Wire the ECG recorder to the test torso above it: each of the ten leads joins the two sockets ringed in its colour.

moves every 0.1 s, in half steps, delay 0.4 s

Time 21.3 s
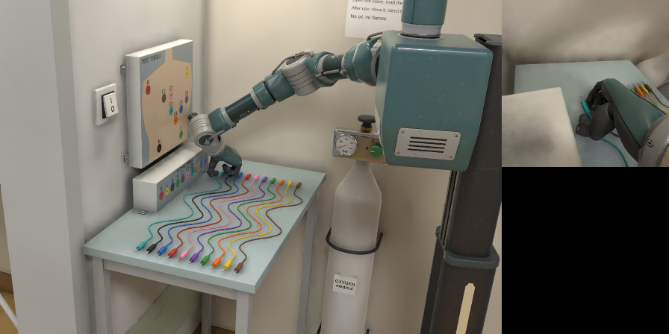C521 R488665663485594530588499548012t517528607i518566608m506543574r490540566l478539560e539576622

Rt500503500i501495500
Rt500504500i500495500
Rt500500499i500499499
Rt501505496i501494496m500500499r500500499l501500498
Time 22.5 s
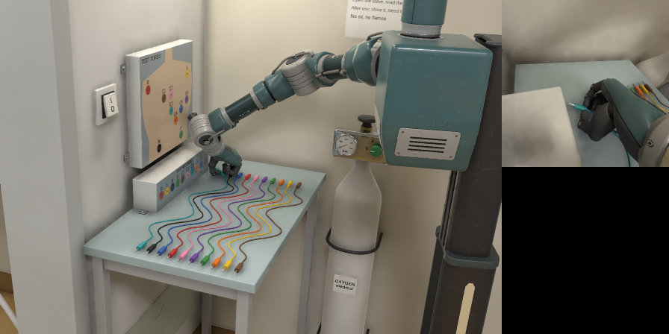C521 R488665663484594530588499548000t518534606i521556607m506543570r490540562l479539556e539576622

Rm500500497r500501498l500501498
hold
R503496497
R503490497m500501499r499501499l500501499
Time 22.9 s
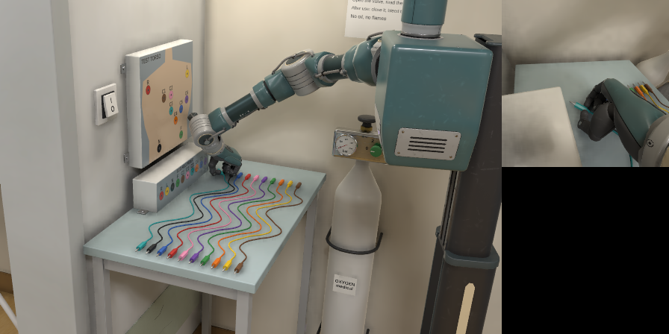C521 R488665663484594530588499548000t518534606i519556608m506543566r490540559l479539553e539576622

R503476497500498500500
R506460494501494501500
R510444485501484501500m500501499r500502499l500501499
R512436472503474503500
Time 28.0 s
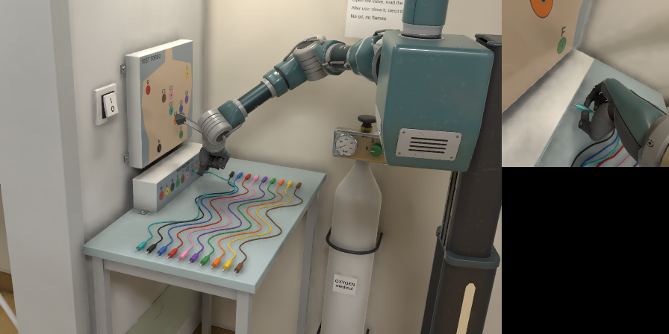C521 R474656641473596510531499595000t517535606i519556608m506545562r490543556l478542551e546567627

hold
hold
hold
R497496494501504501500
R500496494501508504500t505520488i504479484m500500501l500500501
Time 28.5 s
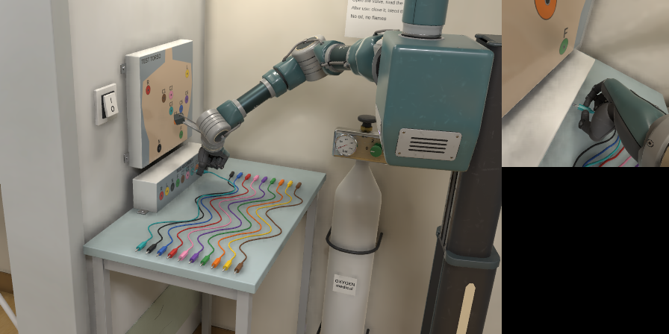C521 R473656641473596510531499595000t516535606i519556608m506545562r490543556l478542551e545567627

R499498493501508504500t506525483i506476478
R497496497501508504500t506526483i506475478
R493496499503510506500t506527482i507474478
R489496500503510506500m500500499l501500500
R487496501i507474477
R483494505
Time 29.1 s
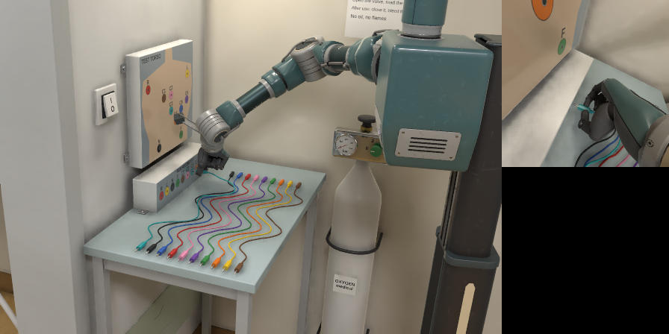C521 R473656640472595511535499594000t517535606i519555608m506545563r490543556l478542551e545567627

R480494505
R477494505
R474494505t507526480i507474478
R473494507
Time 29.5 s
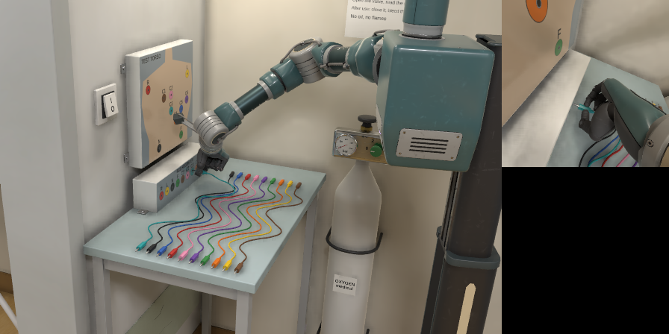C521 R472656640470594514540499592000t516536606i519556608m506545563r490543556l478542551e543568626

R472494505
R476496501
R484496498
Rt516523484i505478481
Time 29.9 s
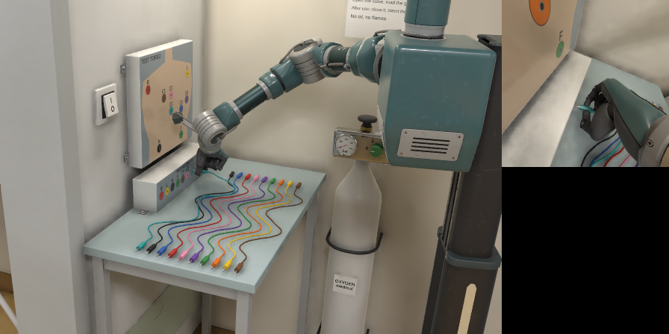C521 R472656641471594514541499591000t513537606i519556608m506545562r490543556l478542551e542568625

Rt517524485i506477481
hold
hold
R509498494500502500500t516512497i501496496m500500501
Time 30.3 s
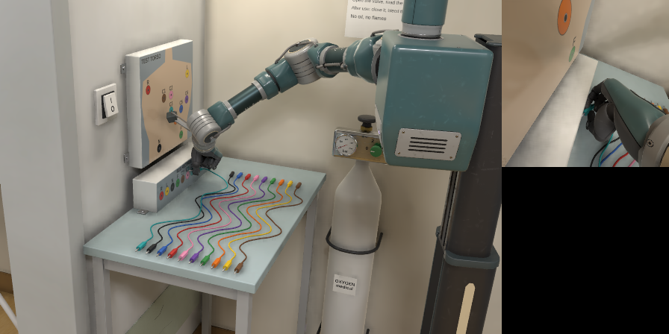C521 R467656642470594514540499592000t504540602i520551606m506545562r490543556l478542551e540569624

R521500490500504500500t513495506i497516510m500499503r500499502l500499502
R535504490500512500500t507491508m500499506r500498504l501498504
R544508491500520500500m500499507r500498506l501498505
R542512495501530501500m500499506r500499506l501499505
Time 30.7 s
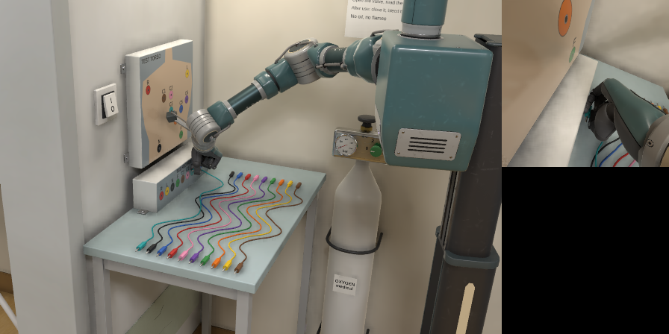C521 R467656642470594514540499592000t505546600i523535598m506545562r490543556l478542551e540568624

R527508496501522501500m500500505r500499505l500499504
R510502499500510500500
Rm500500502
R501498499r500500501l500500501
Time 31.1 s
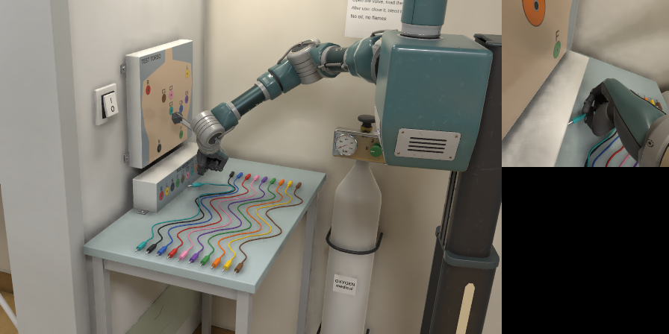C521 R473657640471594516547499588000t511548604i521541601m506544568r490541560l479540555e543569625

Rt506495502m500500501
hold
Ri499511506
hold
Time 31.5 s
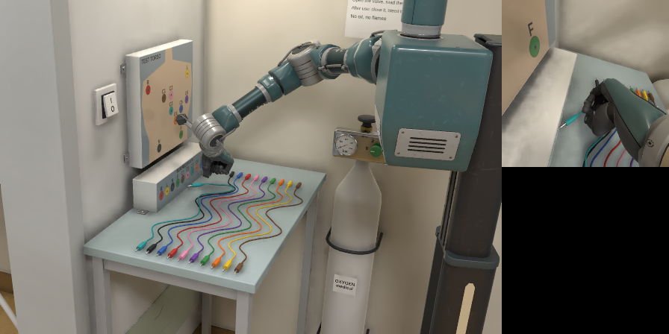C521 R476658641472594519556499583000t511548604i521541601m506544573r490540565l479539559e543570625

Rt505494502
Ri500511507
hold
Rm500500501
Rt504493502i501511506
Ri501511506
hold
Rt503493503i502509505
Ri502509505
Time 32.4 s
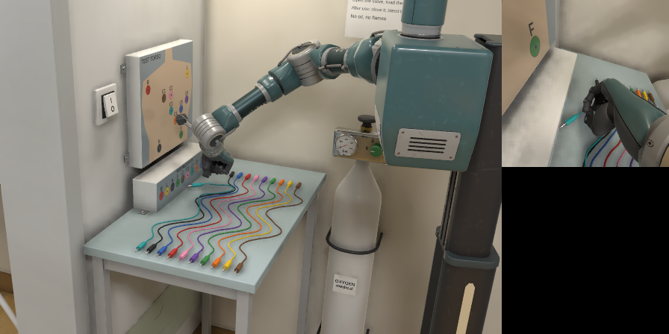C521 R476658641472594519556499583000t511548604i521543602m506543574r490540566l478539560e543570625

Rt502492503
Rt502494502
Rt502501499i501500500m500500498r500500498l501500498
R501498499500496500500t502501499i499499499
R501498499500490500500t502494500i498505500m500500499r500500499l501500500
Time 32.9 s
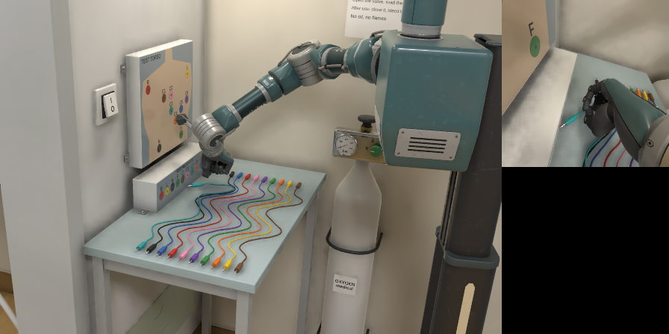C521 R476658641472594519556499583000t511546604i521547604m506543574r490540566l478539560e543570625

R500498497500484500500t501487502i497512501m500500501r500500502l500500501
R501496496501478501500t501486502i497513501
R499496496501472501500t501491501m500500501l500500501
R499498496500468500500t501497499
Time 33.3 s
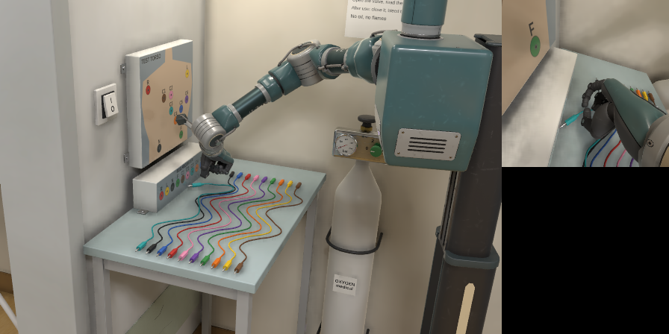C521 R476658641472594519555499583000t514541605i523553607m506544573r490540564l479539558e543570625

R499498496500466500500t501500499i499501500
R497498494500466500500i499500500
R496498496500466500500t501501500i499499500
R496498496499466501500i499499500
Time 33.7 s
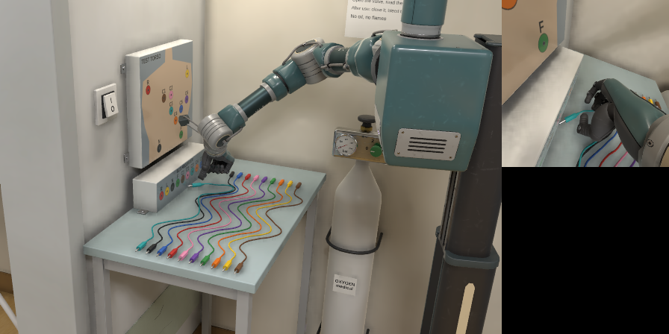C521 R476658640469594515542499591013t516527607i519566608m506543574r490540566l479539559e546569627

R497500497500466503500
R496502496501466501500
R493504496500466500500
R492506497500466500500
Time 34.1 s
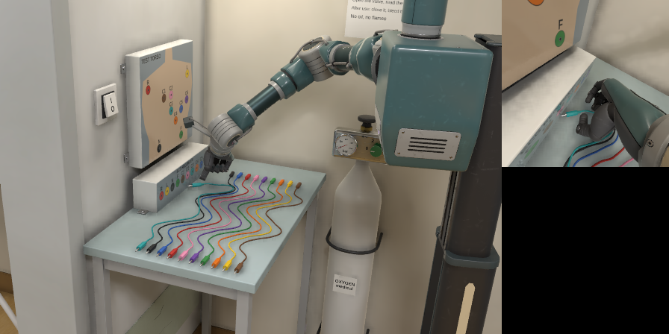C521 R475658639467594507519499598013t517527606i518567608m506543574r490540566l479539560e551567629

R492514497500472500500
R492520497501480501500
R494520497499488501500
R497516497499494501500
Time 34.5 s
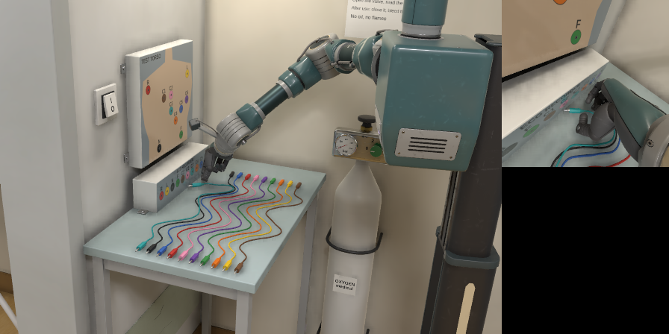C521 R473658639466594499494499600012t517528606i517566608m506543574r490540566l479539560e556566631

R499510499
hold
R501500499
R501500499
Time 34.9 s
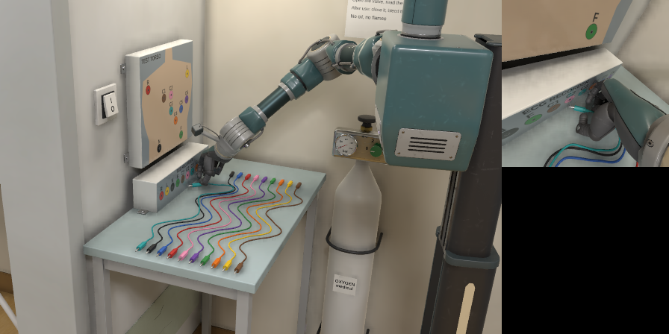C521 R472662639467594493479499598012t517528606i517566608m506543574r490540566l479539560e556567631

hold
hold
hold
hold
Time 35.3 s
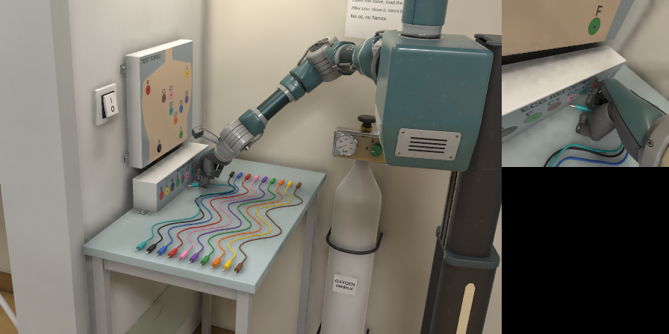C521 R471664639467594493478500598012t517528606i517566608m506543574r490540566l479539560e556568631

hold
R500500500
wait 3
R501500499501500499500
R501506499
R503508497
R503508497
R501504499
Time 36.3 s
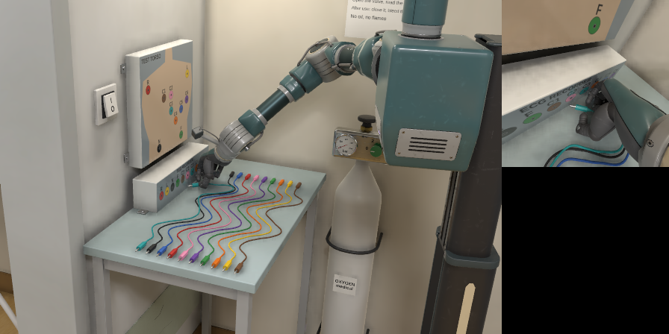C521 R471664639466594493478499598012t517528606i517566608m506543574r490540566l479539560e556568631

R501504499
R501506496
R501508496
R501498499
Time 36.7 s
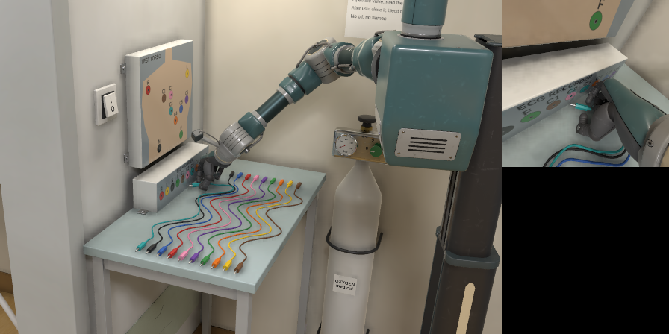C521 R471666639467594494478499598012t517528606i517566608m506543574r490540566l479539560e555568630

hold
Rt500499501
hold
hold
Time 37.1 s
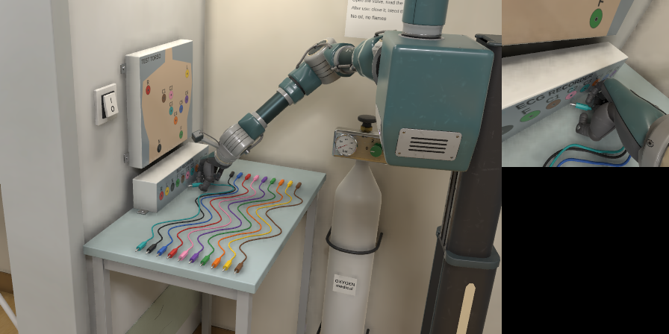C521 R471666639467594494478499598011t517528606i517566607m506543574r490540566l479539560e555569630

hold
Rt500504500i500496500
Ri501495500
Rt500504500i501495500
Ri501495500
Rt500502500i500495500
Rt500502500i500495500
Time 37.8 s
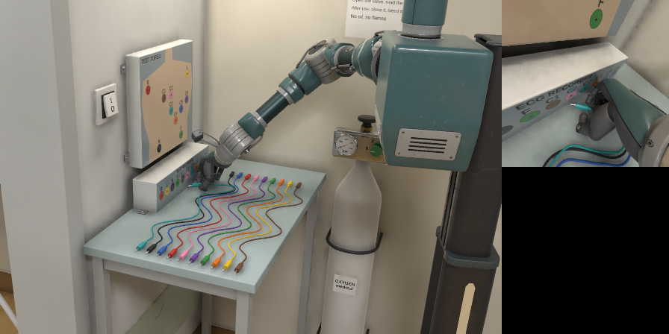C521 R471666639467594493478499598009t518530606i518564608m506543574r490540566l479539560e555569630

Rt500503500i501495500
Rt500500499i500498499
Rt500506496i501493495m500500498r500500498l500500498
Rt501512493i502489492m500500497r500500497
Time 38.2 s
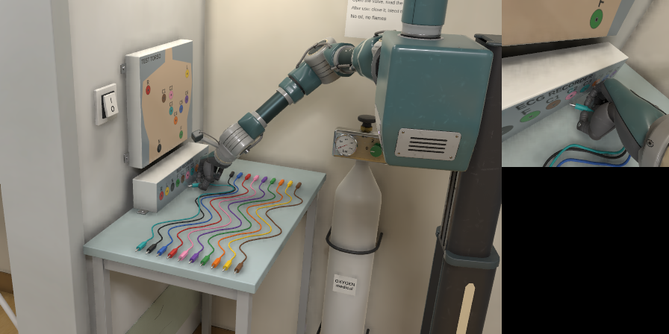C521 R471666639467594493478499598003t518533606i518558608m506543574r490540566l479539560e555569630

Rt502513493i503488492m500500497r500500497l501500497
Rt501508496i501493496m500500497r500500497
Rt501504498i501496498m500500497r500500497l501501497
R500498497m500500497r500500497
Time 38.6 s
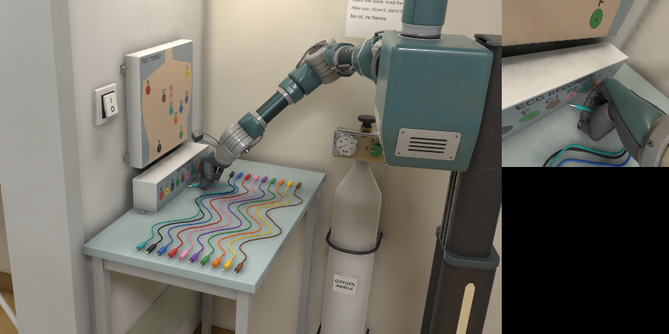C521 R471666639467594493478499598001t518534605i519556607m506543573r490540565l479539559e555569630

Rm500500497r500500497l500500498
Rt500504498m500500497r500500497l500500498
hold
R503496497m500500497r500501498l500501498
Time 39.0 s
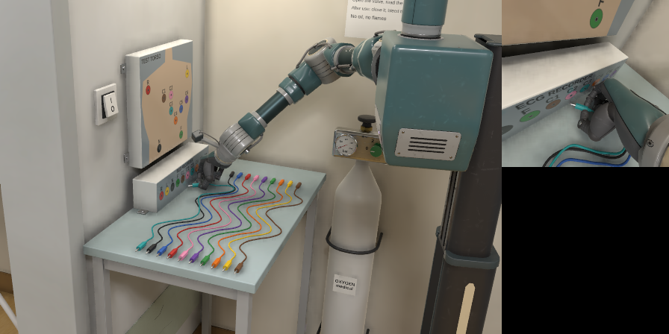C521 R471666639467594493478499598000t518535606i519556607m507544569r490540561l479540555e555569630

R503492497
R506490497500502500500t501506497i501493497m500501498l500501499
R513490496500508500500r499501499l500501499
R517490495501514501500
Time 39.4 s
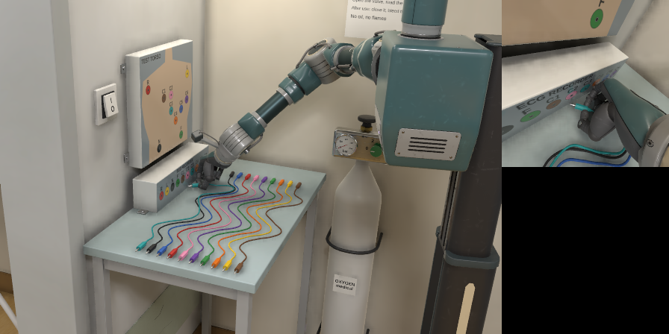C521 R471666639467594494478499598000t518535606i519556607m507544565r491540558l479540553e555569630

R520488495500522503500
R521488493500528503500r500502499
R523488495501532504500
R518488493501534504500
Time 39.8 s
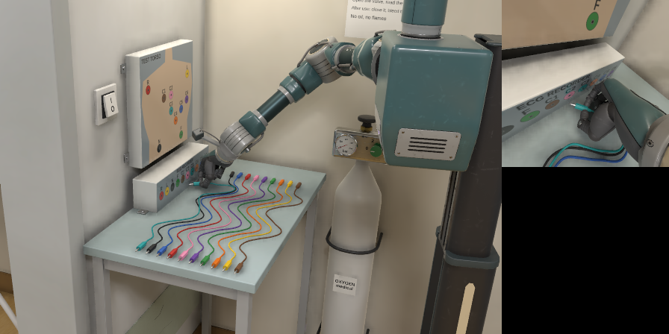C521 R473665639467594495482499598001t518535606i519556607m507545563r490541557l478541551e556568631

R517488495500536503500
R516488493500536503500
R517490495500534503500
R513488496501532504500
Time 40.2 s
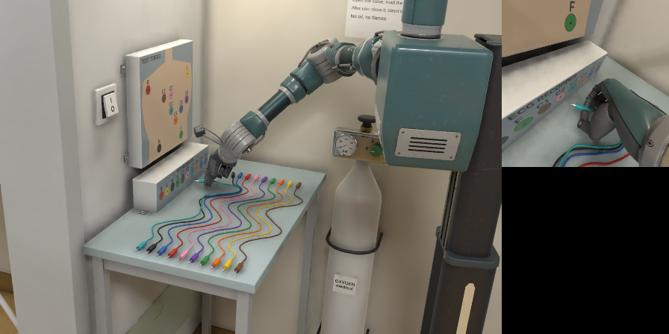C521 R477662638464593502502498600001t518535606i519556607m507545563r490543556l478541551e556568631

R509490497501530504500
R506490497500526503500
R503492497500520503500
R503494497501516501500
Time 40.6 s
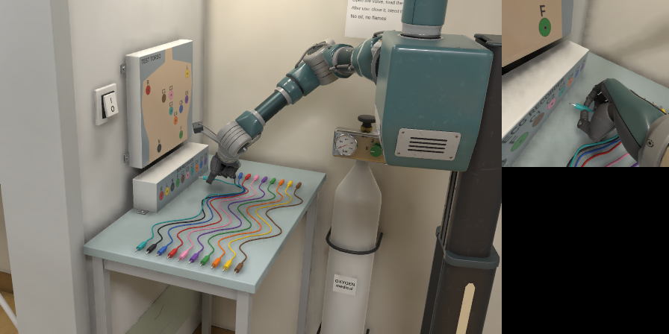C521 R480660638463592511526499596001t518535606i519556607m507545563r490543556l478541551e554570630

R501496499500510500500
R500496500500506500500
hold
R500496497500502500500
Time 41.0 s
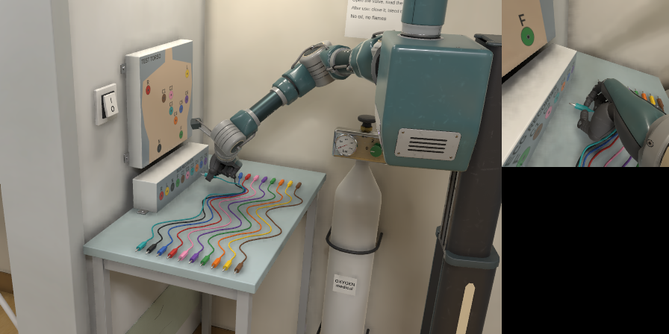C521 R481659638463591518543499590001t518535606i519556607m507545563r490543556l478541551e551571629

hold
hold
hold
R491496503499498496500
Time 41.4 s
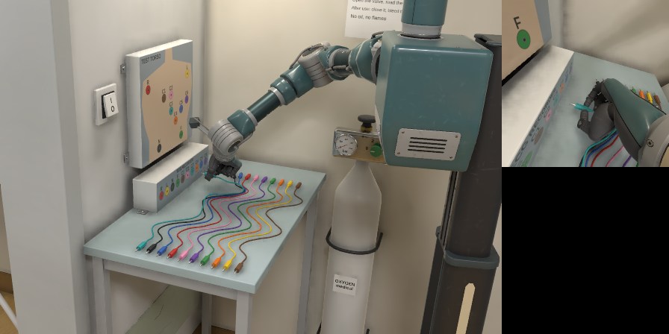C521 R481658638464591519546499589001t518535606i519556607m507545563r490543556l478541551e550571628

R483494505497498489500
R477492508496496484500
R479494507494496486500
R483496505496498490500
